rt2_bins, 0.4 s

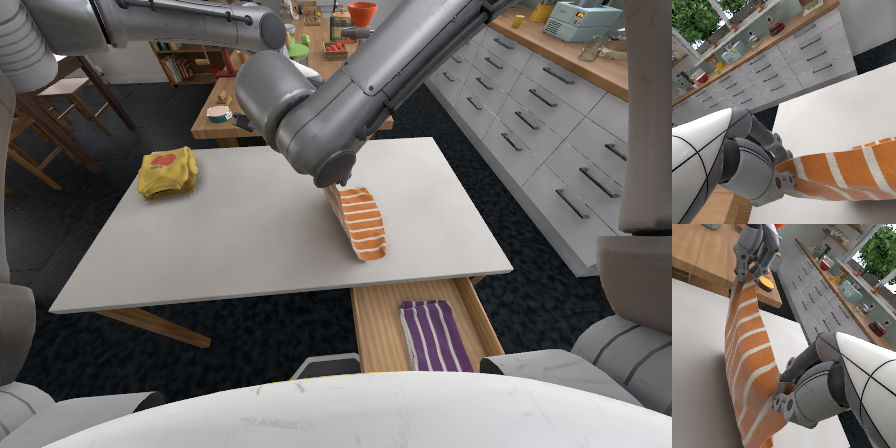R 488 -28 1094, 1 -6 -100, 82 -57 4, 0, tips 19 50 132, 25 60 136, 6 57 134, -11 53 132. L 745 4 1092, 0 -5 -100, -48 88 -5, 0, tips 18 -47 133, 26 -58 135, 6 -56 135, -11 -52 132. Base. Camera 131 -6 1412, 60 -5 -80, -9 -100 0

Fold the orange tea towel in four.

0 125 153 106 130 128 133 255 128 128 128 128 128 128 128 128 128 128 128 128 124 153 106 129 128 124 255 128 128 128 128 128 128 128 128 128 128 128 128 128 128 128
